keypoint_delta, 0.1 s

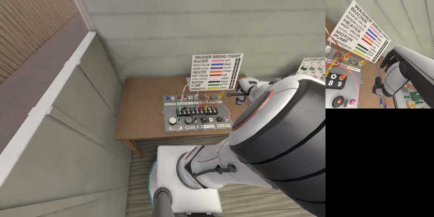R 482 538 453, 26 95 17, 27 -24 93, 22, tips 24 36 155, 24 97 156, 9 62 106, -14 57 94, -31 55 85. Base. Head 0 56. Camera 751, 0 83 55, 100 0 0

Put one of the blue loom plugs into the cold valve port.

R512515504519494485523498474t500501500i500500500m500500500r500500500l500500500 B500500500
